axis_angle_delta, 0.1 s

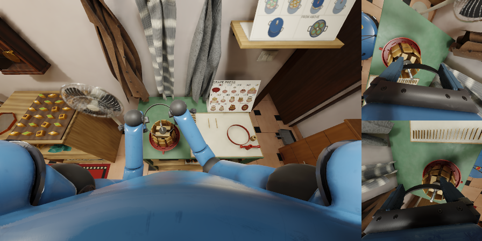R 494 29 345, 39 8 -92, -89 -24 -39, 90. L 441 228 344, 38 13 -92, 88 24 40, 90. Base. Head 0 61. Camera 97 0 990, 49 0 -87, 0 -100 0

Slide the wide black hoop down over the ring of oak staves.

right position: -0.3 1.3 -1.8; rotation: 0.00 0.99 0.14 3.5; gripper: 8.9
left position: 0.2 -0.1 -1.9; rotation: -0.68 0.68 -0.27 3.7; gripper: 8.9
base: 0.0 0.0 0.0
